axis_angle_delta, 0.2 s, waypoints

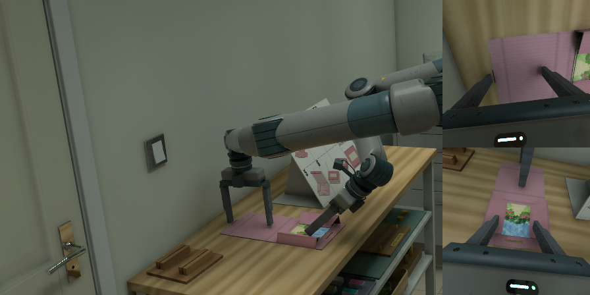R 512 117 34, 71 9 -70, 11 -99 -1, 87. L 739 141 19, -5 -1 -100, -99 -16 5, 128. Base. Camera -406 1600 794, 62 -74 -28, -78 -62 -11

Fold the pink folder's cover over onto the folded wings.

right position: -0.1 -0.1 -0.7; rotation: -0.67 0.73 0.09 1.0; gripper: 8.8
left position: -0.5 -0.1 -0.4; rotation: -0.07 0.27 -0.96 0.1; gripper: 12.8
base: 0.0 0.0 0.0
